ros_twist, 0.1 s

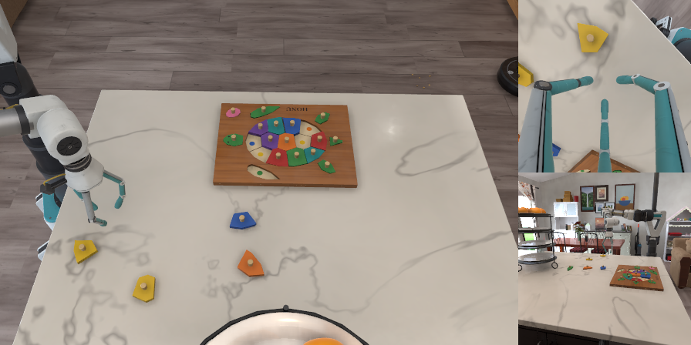R 207 -557 69, 0 1 -100, 22 98 1, 50, tips 0 -31 199, 27 16 199, -27 16 199. Base. Camera 390 -1236 1013, 19 57 -80, 95 -32 0

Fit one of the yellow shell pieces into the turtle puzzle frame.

twist: {linear: {x: -0.146, y: -0.090, z: -0.057}, angular: {x: 0.00, y: 0.00, z: 0.00}}
gripper: {position: 0.050}
thumb: {thumb_x: 0.000, thumb_y: 0.000, thumb_z: 0.000}
index: {index_x: 0.000, index_y: 0.000, index_z: 0.000}
middle: {middle_x: 0.000, middle_y: 0.000, middle_z: 0.000}
cmd_vel: {linear: {x: 0.000, y: 0.000}, angular: {z: 0.00}}
